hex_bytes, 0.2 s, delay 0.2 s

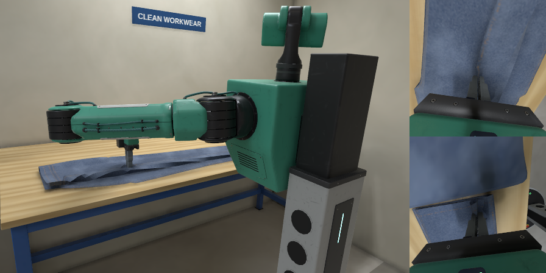R 313 426 1431, 2 100 -5, 57 -5 -82, 3. L -294 425 1117, 2 100 -5, 57 -5 -82, 4. Base. Camera 1248, 1 25 97, 100 -5 0

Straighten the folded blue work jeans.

7FD80C7C582A8037F3F857FE83A7888317FE7FFFFF800800800
